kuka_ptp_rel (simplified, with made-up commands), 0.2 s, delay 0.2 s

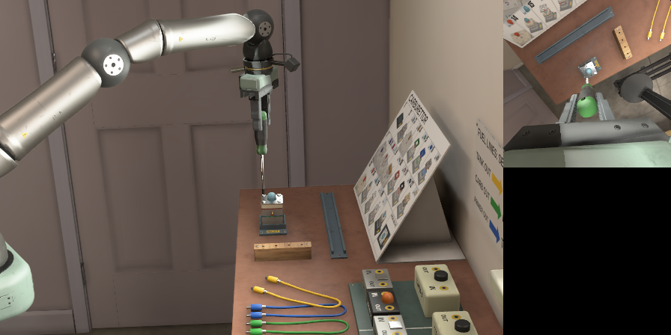R joints 0 55 -7 38 5 88 -124, 732 -26 257, 0 0 -100, -86 -51 0, 34. Torso joints 580. Base. Camera -308 -1557 845, 51 78 -35, 82 -56 -5

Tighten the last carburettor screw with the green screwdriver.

PTP_REL {A1 -1.98, A2 0.01, A3 -6.18, A4 0.33, A5 5.22, A6 0.51, A7 22.60}
GRIP(28.3)
SET_torso({t1 -1.6})
